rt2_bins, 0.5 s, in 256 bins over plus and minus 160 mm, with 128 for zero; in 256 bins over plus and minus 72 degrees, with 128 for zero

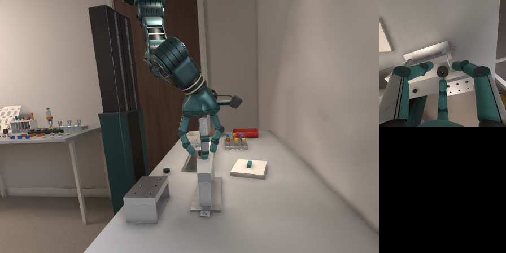R 357 -421 158, 0 0 -100, -68 -73 0, 45, tips 0 -31 153, 26 15 152, -27 15 152. Base. Camera 459 -938 317, -25 95 -18, 97 24 -7

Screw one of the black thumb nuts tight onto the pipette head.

0 128 128 128 128 128 127 214 128 139 128 120 123 128 136 123 128 128 128 128
